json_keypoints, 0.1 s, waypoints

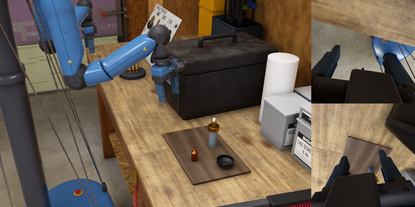R 411 -331 161, 14 -4 -99, 89 45 11, 65. L 280 422 122, 1 1 -100, 0 -100 -1, 94. Base. Camera -49 -1381 728, 32 82 -47, 93 -37 -1
{"right": {"points": [394.4, -326.5, 280.1, 373.8, -350.1, 156.8, 449.1, -312.3, 166.1]}, "left": {"points": [278.7, 420.9, 241.6, 280.3, 365.4, 120.9, 280.5, 479.4, 122.4]}, "base": [0.0, 0.0, 0.000]}

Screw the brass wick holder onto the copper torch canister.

{"right": {"points": [450.1, -413.2, 273.8, 427.9, -438.5, 151.6, 498.8, -398.3, 157.7]}, "left": {"points": [279.2, 420.2, 241.1, 280.7, 364.8, 120.3, 280.9, 478.8, 121.9]}, "base": [0.0, 0.4, 0.000]}
